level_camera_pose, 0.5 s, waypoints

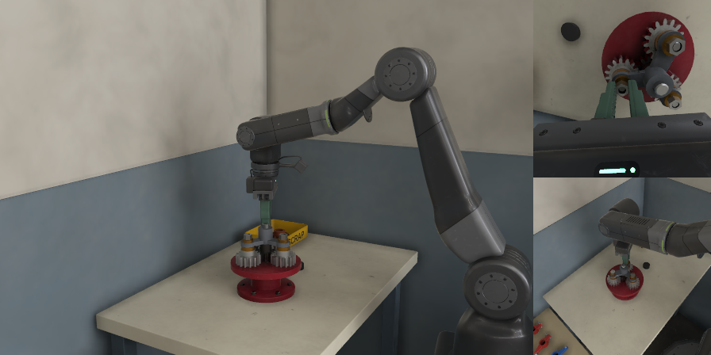R -4 392 1289, 0 100 0, -12 0 -99, 16. Base. Camera 1347, 0 21 98, 100 1 0
R499598572500600500488500401016 B500500500

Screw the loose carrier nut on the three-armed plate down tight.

R499598572500600500408500462000
